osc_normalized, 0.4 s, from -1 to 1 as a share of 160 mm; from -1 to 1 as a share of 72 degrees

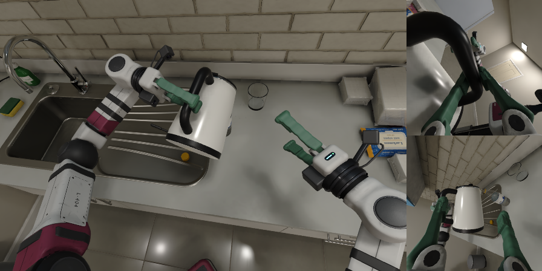R 577 197 335, 10 97 -23, 21 -25 -95, 100. L 453 367 381, 39 -92 -6, -21 -15 97, 13. Camera 332 88 741, 21 47 -86, 81 -58 -12

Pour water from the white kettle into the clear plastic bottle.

[0.000, -0.001, 0.000, 0.000, 0.000, 0.000, -1.00, -0.039, -0.027, -0.042, 0.016, -0.034, 0.004, 1.00]
